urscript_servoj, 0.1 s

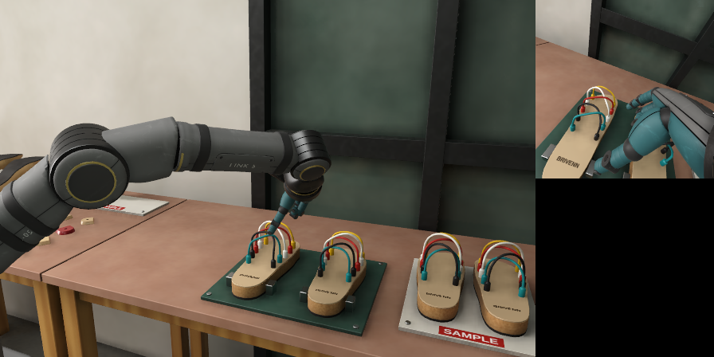R joints 60 45 23 56 28 66 -37, 521 -305 154, 6 45 -89, 99 -14 0, 59, tips 13 -9 103, 12 88 104, 5 37 62. Torso joints 428. Base. Camera -231 -589 454, 89 38 -26, 39 -92 -1
servoj([1.0476, 0.7901, 0.3934, 0.9792, 0.4843, 1.1484, -0.6424])
rq_move(69)
set_thumb([0.013, -0.009, 0.103])
set_index([0.012, 0.088, 0.104])
set_middle([0.005, 0.037, 0.062])
set_torso([0.428])
set_base([0.000, 0.000, 0.0000])

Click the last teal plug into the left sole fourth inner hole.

servoj([1.1002, 0.7079, 0.4032, 1.0525, 0.5037, 1.1780, -0.6571])
rq_move(64)
set_thumb([0.012, -0.010, 0.103])
set_index([0.012, 0.089, 0.104])
